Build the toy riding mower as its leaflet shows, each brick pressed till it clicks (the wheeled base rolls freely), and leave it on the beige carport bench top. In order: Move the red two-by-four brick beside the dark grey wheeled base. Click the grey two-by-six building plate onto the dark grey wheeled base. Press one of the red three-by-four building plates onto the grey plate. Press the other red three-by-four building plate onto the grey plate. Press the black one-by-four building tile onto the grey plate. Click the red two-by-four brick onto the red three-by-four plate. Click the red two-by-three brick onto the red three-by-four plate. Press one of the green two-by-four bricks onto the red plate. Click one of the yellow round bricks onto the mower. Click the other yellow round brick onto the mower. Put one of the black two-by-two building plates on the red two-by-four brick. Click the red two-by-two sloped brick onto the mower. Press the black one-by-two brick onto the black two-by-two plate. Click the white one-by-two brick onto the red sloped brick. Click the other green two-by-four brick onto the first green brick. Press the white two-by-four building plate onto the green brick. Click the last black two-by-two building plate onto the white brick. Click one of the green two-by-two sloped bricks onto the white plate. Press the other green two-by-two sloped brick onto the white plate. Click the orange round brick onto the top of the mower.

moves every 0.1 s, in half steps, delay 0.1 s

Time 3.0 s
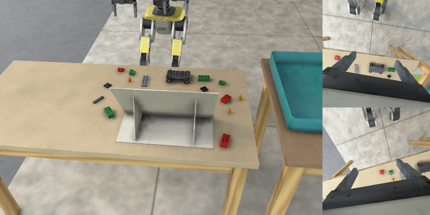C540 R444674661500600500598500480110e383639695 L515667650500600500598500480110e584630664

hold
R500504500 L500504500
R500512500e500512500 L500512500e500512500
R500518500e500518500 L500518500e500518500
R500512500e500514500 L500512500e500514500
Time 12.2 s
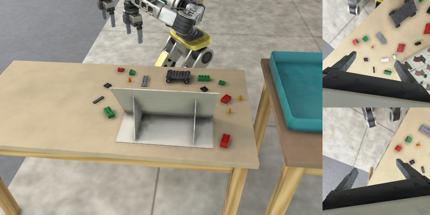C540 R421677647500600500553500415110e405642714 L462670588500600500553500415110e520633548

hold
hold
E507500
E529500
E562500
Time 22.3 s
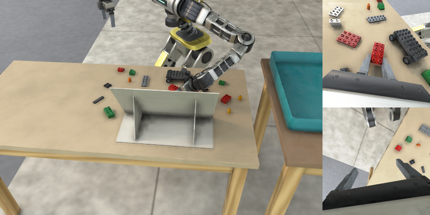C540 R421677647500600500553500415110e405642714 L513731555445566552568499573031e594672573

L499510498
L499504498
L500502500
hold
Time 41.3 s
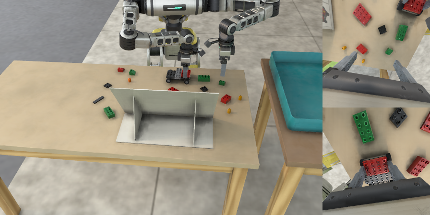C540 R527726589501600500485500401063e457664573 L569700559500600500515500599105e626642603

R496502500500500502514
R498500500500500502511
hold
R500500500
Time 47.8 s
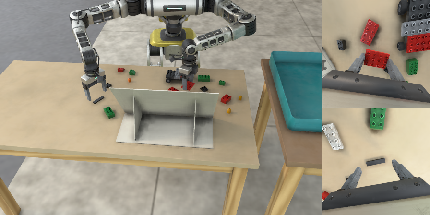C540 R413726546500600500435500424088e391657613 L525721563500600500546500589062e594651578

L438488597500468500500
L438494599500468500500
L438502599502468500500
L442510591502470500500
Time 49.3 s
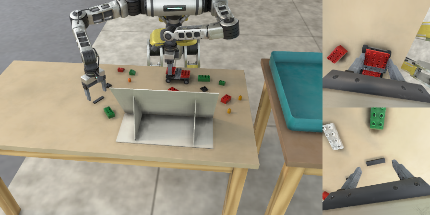C540 R413726546500600500435500424088e390657613 L506722592500600500515500599062e575654574

R506534498 L496516498
R502528500 L500508500
R500518500 L504502500
R500510500
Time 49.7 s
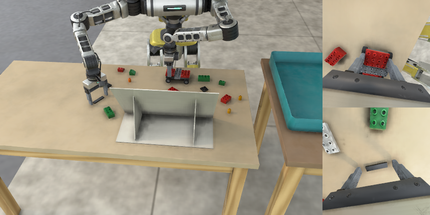C540 R414733546500600500434500424088e391659611 L506725591500600500515500599062e574655574

L502500498
hold
L502504502
L502506504
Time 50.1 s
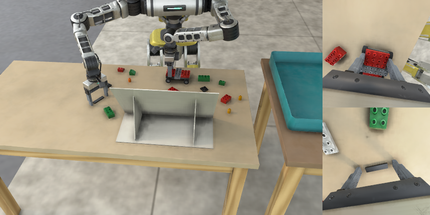C540 R414734546500600500435500424088e392659611 L506725591500600500514500599062e575655574

hold
L500508502
L500514502
L502518500
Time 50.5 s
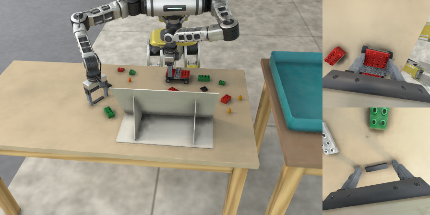C540 R414734546500600500435500424088e392659611 L506725591499600500514500599062e575656574

L504520500
hold
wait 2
L504508500
L504496500
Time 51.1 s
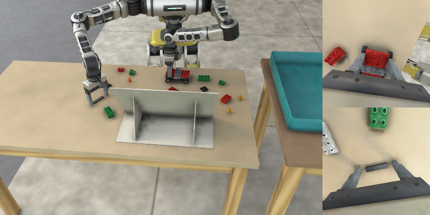C540 R414734546500600500434500424088e392659611 L506725591499600500514500599062e575656574

L502494502
hold
hold
hold
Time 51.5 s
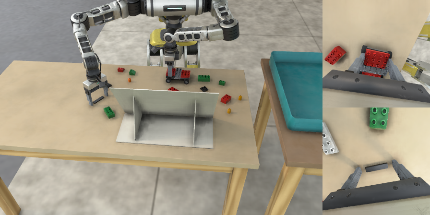C540 R414734546500600500434500424088e392659611 L506725592500600500515500599062e575655574

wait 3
L498500500
L496502500
hold
L500502500
L502502500
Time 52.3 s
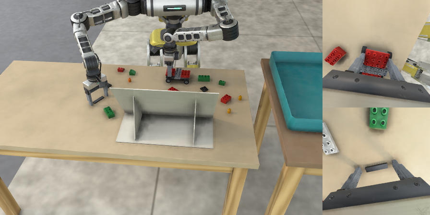C540 R414734546500600500434500424088e392659611 L506725592500600500514500599062e574655574

L504502500
hold
L502502498
hold
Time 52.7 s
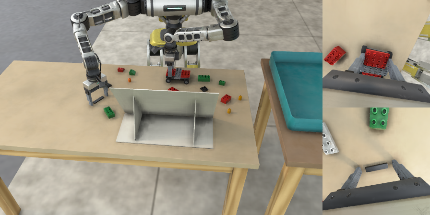C540 R414734546500600500434500424088e392659611 L507725591500600500515500599062e575655574

L500504500
hold
L500506500
L500512500
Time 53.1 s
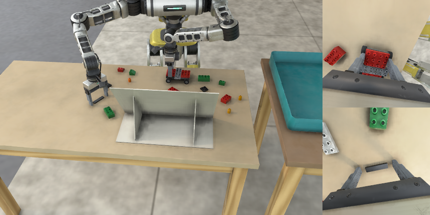C540 R414734546500600500434500424088e392659611 L506726591500600500515500599062e575656574

L500518500
L502518500
hold
hold
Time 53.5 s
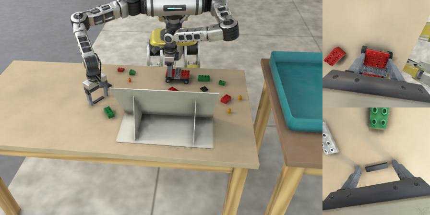C540 R414734546500600500434500424088e392659611 L506726591500600499515501599062e575656574

hold
L504510500
L504502500502500500514
L502500500502500500511
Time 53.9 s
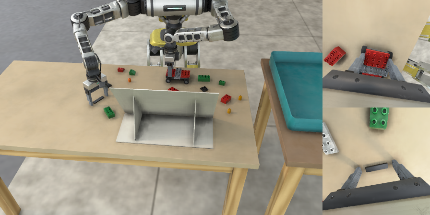C540 R414734546500600500435500424088e392659611 L507726591500600500515500599062e575656574

hold
hold
hold
hold
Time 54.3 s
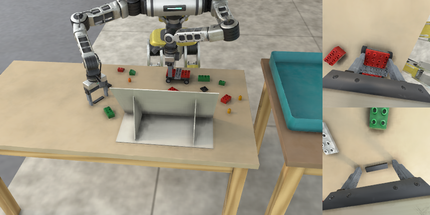C540 R414734546500600500435500424088e392659611 L507726591500600500515500599073e575656574

L500496500
L500482500
L500468500
L500476500
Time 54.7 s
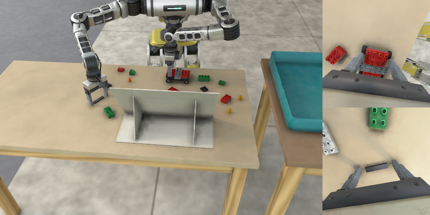C540 R414734546500600500434500424088e392659611 L507722592500600500515500599073e576654574

hold
hold
L500500500500500500464
hold
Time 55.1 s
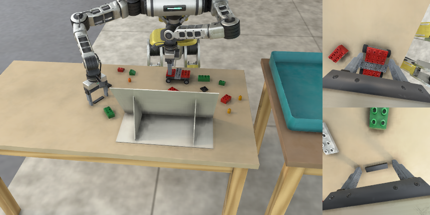C540 R414734546500600500434500424088e392659611 L507721591500600500515500599071e576653574

hold
hold
L500502500
L500508500
